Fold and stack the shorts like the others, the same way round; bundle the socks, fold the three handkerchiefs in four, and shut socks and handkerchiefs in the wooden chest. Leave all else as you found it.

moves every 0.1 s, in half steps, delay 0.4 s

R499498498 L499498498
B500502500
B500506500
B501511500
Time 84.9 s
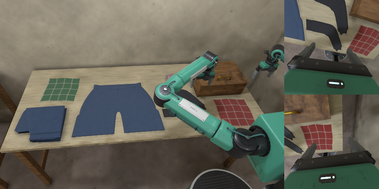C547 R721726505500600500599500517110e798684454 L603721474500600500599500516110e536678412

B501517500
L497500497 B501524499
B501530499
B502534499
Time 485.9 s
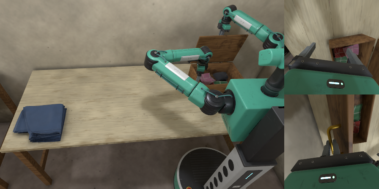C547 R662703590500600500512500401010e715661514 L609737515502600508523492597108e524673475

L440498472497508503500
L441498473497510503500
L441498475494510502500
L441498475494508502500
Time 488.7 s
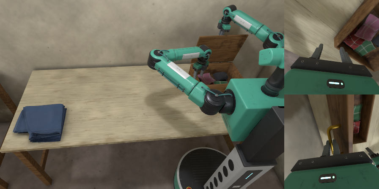C547 R662703590500600500512500401010e715661514 L618742521503600493587501550054e535677487

L550518519497524497500
L543520511497522497500
L534526506499516498500
L531532503500508500500
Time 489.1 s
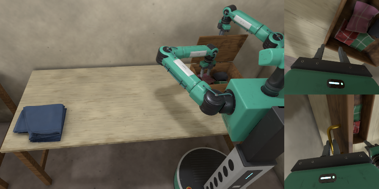C547 R662703590500600500512499401010e715661514 L630745528503600490593501536048e546678495

L527540503500506500500
L526548501500506500500
L522554500499504498500
L517558500499506498500
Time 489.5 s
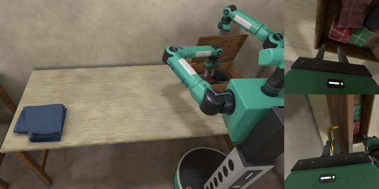C547 R662703590500600499512499401010e715661514 L640750531502599487598500520042e556682501

L511562500500506500500e523532509
L510562498500506500500
L504538499
hold
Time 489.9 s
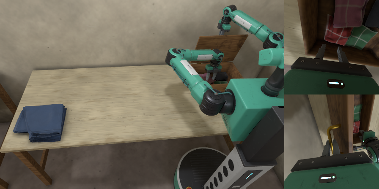C547 R662703590500600500512499401010e715661514 L645761532502599486599500516042e561689504

hold
L501496497
L503498497
L505506490
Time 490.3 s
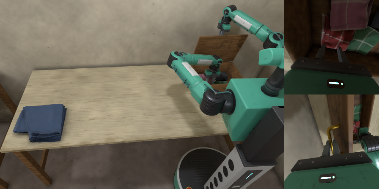C547 R662703590500600499512499401010e715661514 L647773533502599486599500512042e565695505

L505512481
L507516478
L505516481
L505514485
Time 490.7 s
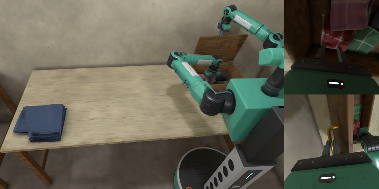C547 R662703590500600500512500401010e715661514 L647773533502599486599500513042e565695505

L505514490
L502514493
L500512496
L500510496
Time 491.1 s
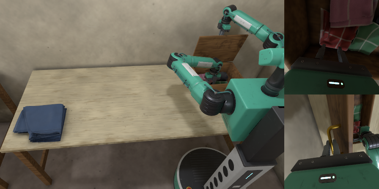C547 R662703590500600500512500401010e715661514 L649777529502599486599500513042e565697505

L501510497
L501512497
L501510497
L501508497
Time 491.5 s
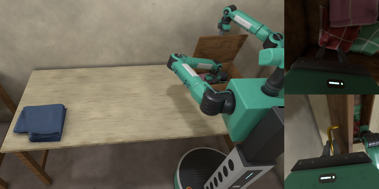C547 R662703590500600500512500401010e715661514 L649780528502599486599500512042e565699505

L500508500
L500508500
L500508500
L500506500
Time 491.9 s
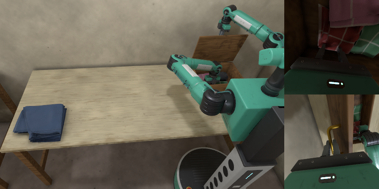C547 R662703590500600500512500401010e715661514 L649783528502599486599500512042e566700505

L498506501
L499506503
L501506502
hold
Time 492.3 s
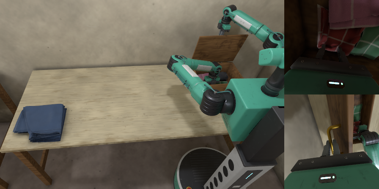C547 R662703590500600500512500401010e715661514 L649785528502599486599500513042e566701505

hold
L499498498
hold
hold
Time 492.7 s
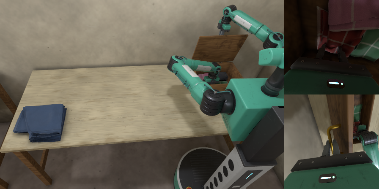C547 R662703590500600500512500401010e715661514 L649787529502599486599500512042e566702505

hold
hold
L501500497
L501502497
L500502500
L500500500
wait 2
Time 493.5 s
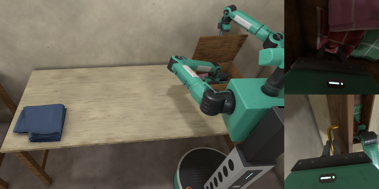C547 R662703590500600500512500401010e715661514 L649787529502599486599500512042e566702505

L501496497
L501484497
L501472497
L500468500
L498468501
L499470503
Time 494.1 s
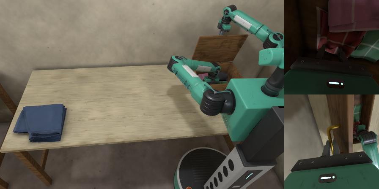C547 R662703590500600500512500401010e715661514 L648787529502599486599500512042e567703505

L499472503
L498474505
L497474508
L497476510
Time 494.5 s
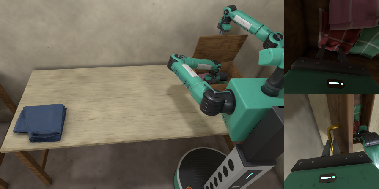C547 R662703590500600500512500401010e715661514 L648781529502599486599500513042e565699505

L495478510
L498486505
hold
hold
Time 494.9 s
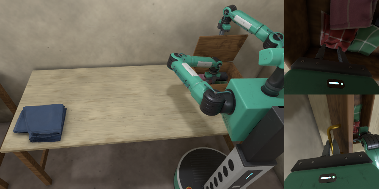C547 R662703590500600500512500401010e715661514 L648776531502599486599500512042e565697505

hold
L497464499503500501510e496476500
L493428498504500500519e489454498
L486414497504500500500
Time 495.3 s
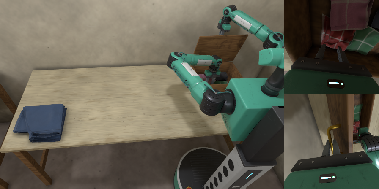C547 R662703590500600500512500401010e715661514 L647773533502599486599500513042e564695505

L483422494504500500509
L478436493504500500500
L476446492504500500508
L470458490503500501500
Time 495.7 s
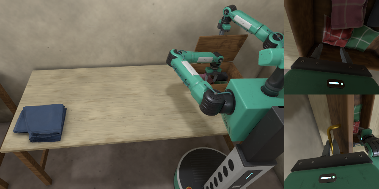C547 R662703590500600500512500401010e715661514 L646763533502599488599500513061e563690505

L463464488503500501508
L454468481503500501500
L444470476503500501508
L436474473503500501500
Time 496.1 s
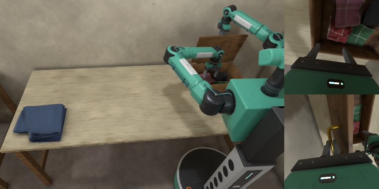C547 R662703590500600500512500401010e715661514 L641750531501600491599500513078e557682502

L434478472503500501508e441486458
L430480469503500501500
L428480468503500501508
L430484469503500501500
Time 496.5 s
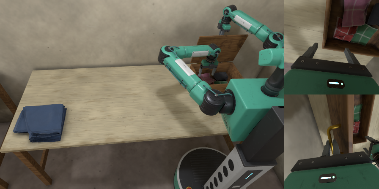C547 R662703590500600500512500401010e715661514 L628743527501600494599500513094e544678494

L435488469503500501500
L439490470
L442490471501498502500
L444492470501496502500e459500449
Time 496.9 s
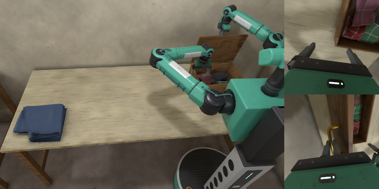C547 R662703590500600500512500401010e715661514 L615740521501600496599500512110e533676485

L444494470e460500447
L444492470503498501500e458504441
L443492468e463508441
L445494468501498502500e464508441
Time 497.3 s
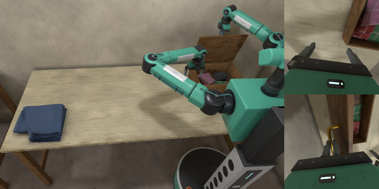C547 R662703590500600500512500401010e715661514 L600738514500600497599500514110e520677470

L445494469
L445494468502496499500
L445494468
L445496468501498502500
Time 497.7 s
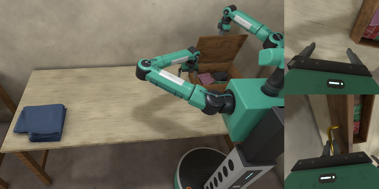C547 R662703590500600500512500401010e715661514 L587737508500600498599500515110e511678457

L450496470501498502500
L471498479
L490498491
hold
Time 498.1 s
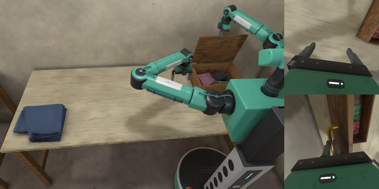C547 R662703590500600500512500401010e715661514 L575737501501600499599500517110e505681442

hold
hold
hold
R504494481
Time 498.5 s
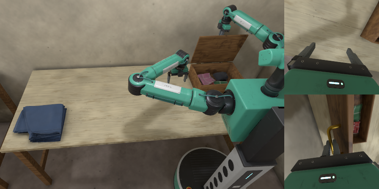C547 R662703590500600500512500401010e715661514 L571737499500600500598500518110e503683436

R505494468
R507494461501498502500
R507496461
R507496461500498500500
R507498461
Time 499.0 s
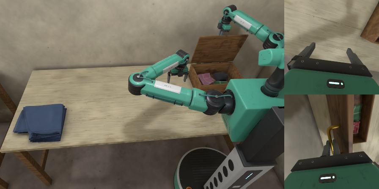C547 R662703589500600500511500401010e717661514 L571737499500600499598500518110e503683436

R507500461
R507500461
R508502459
R508504459
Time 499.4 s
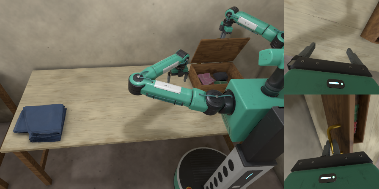C547 R663703581500600500512500401010e730658513 L571737499500600500598500518110e503683436

R507506461e522494496
R507506463
R507508463
R507508463
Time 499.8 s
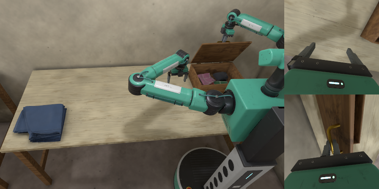C547 R664703574500600500512501401010e736657513 L571737499500600500598500518110e503683436

R507510463
R507512463
R507514461
R507516461
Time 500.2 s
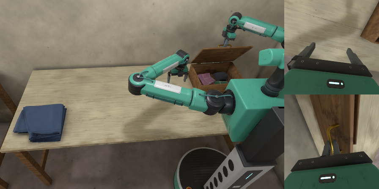C547 R665706566500600501512501401010e742656511 L571737499500600500598500518110e503682436

R507518463
R507520463
R507522463
R508526465
